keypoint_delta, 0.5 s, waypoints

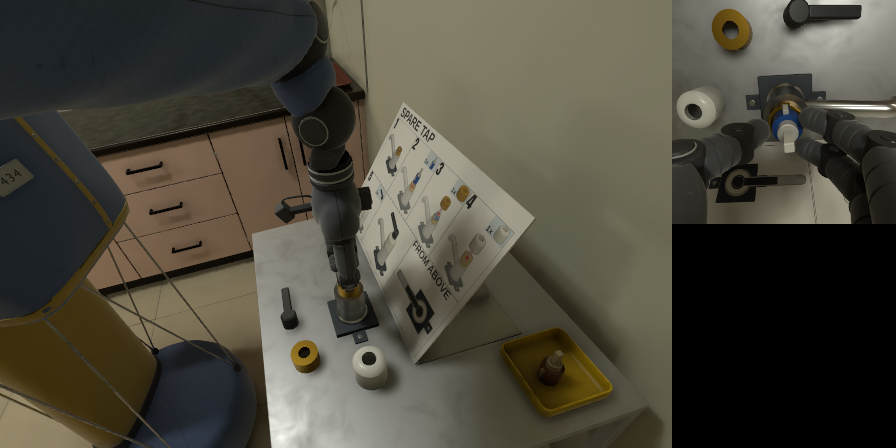R -38 434 407, -1 100 0, -13 0 99, 24, tips 0 -24 177, 15 23 178, -15 22 178. Base. Camera 561, -8 63 77, 99 12 0

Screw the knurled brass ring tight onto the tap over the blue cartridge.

R483445483523500472476500524t500485500i500516500m500516500 B500500500
